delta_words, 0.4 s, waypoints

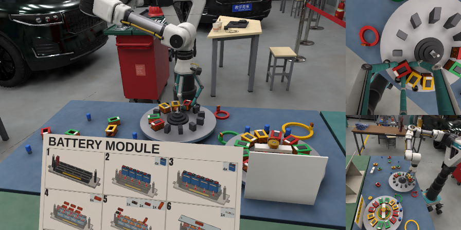R 35 519 997, 1 100 0, -100 1 -9, 35, tips 0 -25 199, 20 12 199, -21 12 199. Base. Camera 573, -2 49 87, 100 4 0

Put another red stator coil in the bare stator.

R down 6 cw 1 open 6t500497500i503501500m497502500 B500500500
